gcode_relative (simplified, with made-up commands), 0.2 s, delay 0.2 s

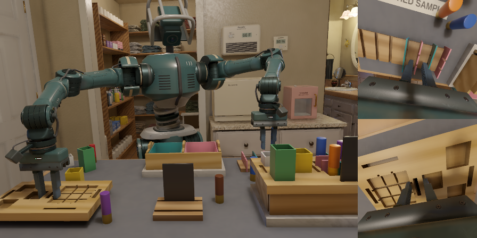R 542 -523 54, 0 0 -100, -40 -92 0, 30. L 544 179 89, -1 0 -100, -41 -91 0, 22. Base. Camera 1280 -406 365, -93 32 -18, 34 94 -4

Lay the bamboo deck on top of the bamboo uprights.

T1 G91 G1 X-0.9 Y2.5 Z41.6 A0.0 B0.0 C0.0 S0.4
